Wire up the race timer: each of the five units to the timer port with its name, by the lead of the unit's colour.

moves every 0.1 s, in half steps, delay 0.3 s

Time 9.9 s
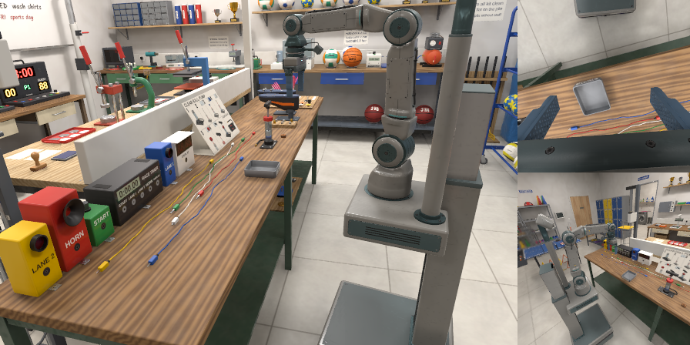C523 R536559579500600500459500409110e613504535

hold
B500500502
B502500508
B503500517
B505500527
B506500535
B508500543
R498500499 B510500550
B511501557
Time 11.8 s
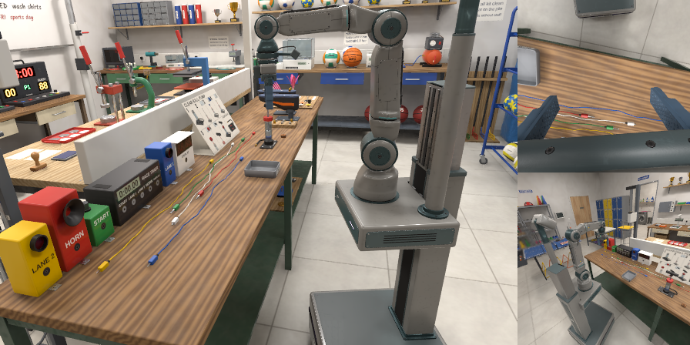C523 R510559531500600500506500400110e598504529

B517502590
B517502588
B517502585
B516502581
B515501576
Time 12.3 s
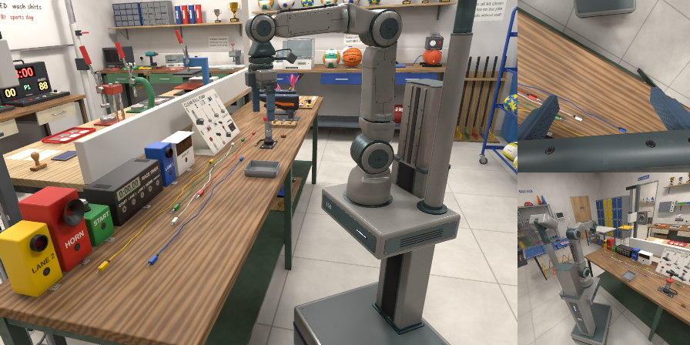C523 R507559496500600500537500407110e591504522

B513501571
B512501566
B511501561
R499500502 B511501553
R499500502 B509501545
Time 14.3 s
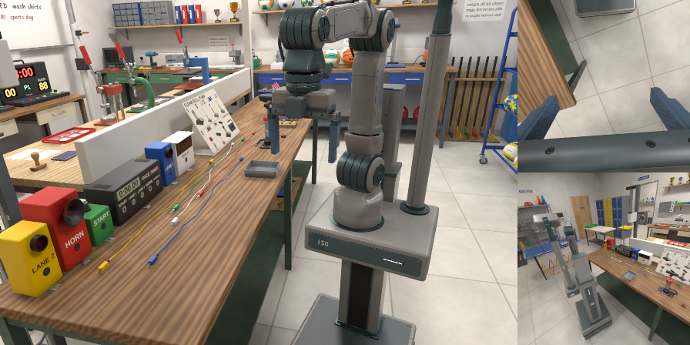C523 R527559408500600500589500454110e574504482

B535502539
B520501521
hold
R498498503
R498498503
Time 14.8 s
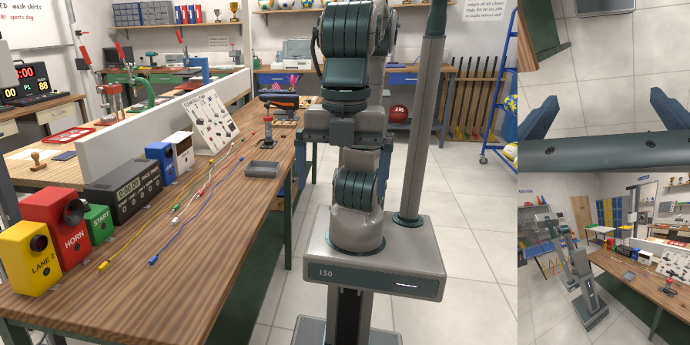C523 R537559373500600500597500474110e567504456

hold
hold
hold
hold
hold
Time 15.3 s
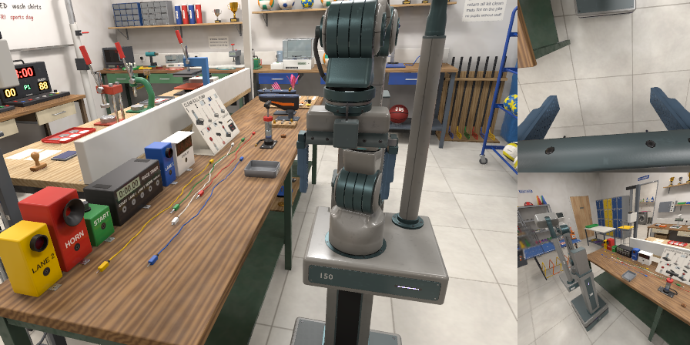C523 R537559372500600500597500475110e567504455

hold
hold
R500504500
R500516500e500516500
R500534500e500534500
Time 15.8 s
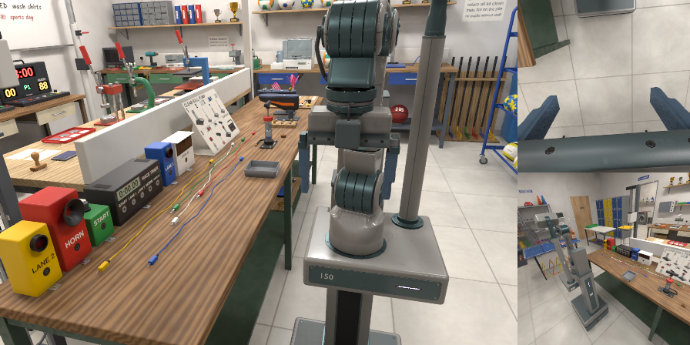C523 R537559372500600500597500475110e567504454

R500548500e500546500
R500552500e500546500
R500552500e500546500
R500544500e500546500
R500528500e500540500
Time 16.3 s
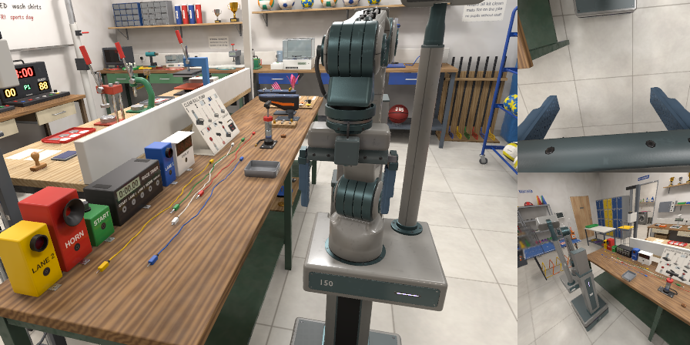C523 R538566372500600500597500475110e567509454

hold
hold
hold
hold
hold
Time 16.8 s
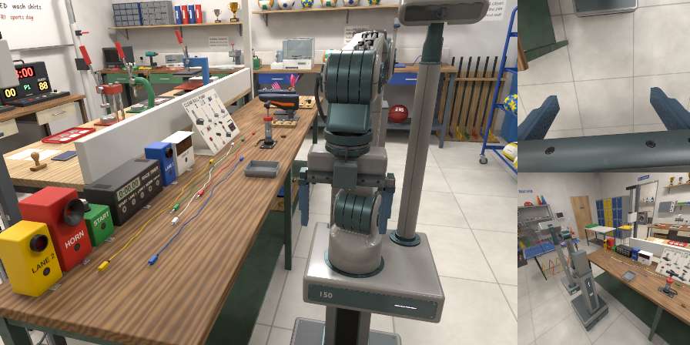C523 R538573372500600500597500475110e567519455

R489506515498500499460
R477512535497500501460
R457522565495500501460
R444530585492500502460
R435536601489500503467
R433536604489500503500
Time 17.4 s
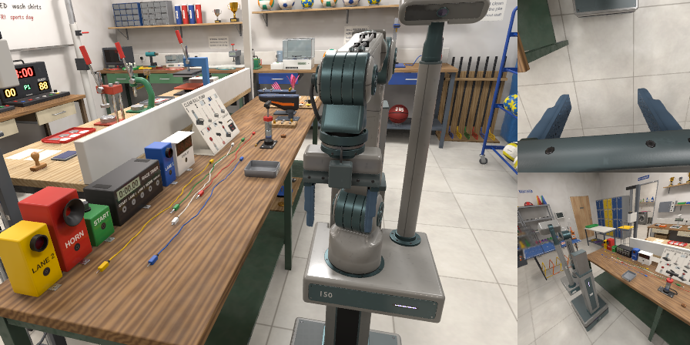C523 R535575375500600499597500475070e568519457

R433536604491500504500
R432538602492500502500
R431538603492500502500
R433536604491500504500
R433536604491500504500
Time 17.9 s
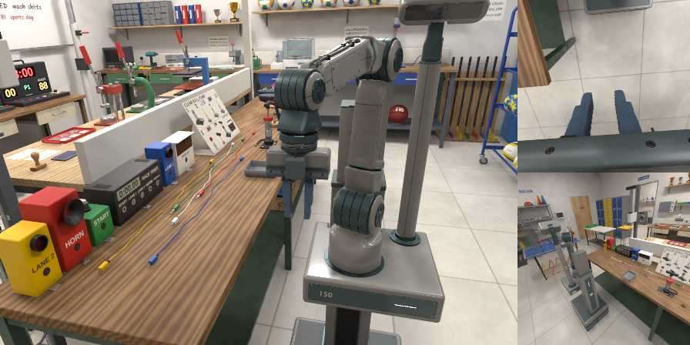C523 R520583398498600490597500475026e577520472

R434536603491500504500
R432538602492500502500
R431536603492500502500
R431536603491502504500
R431536603491502504500
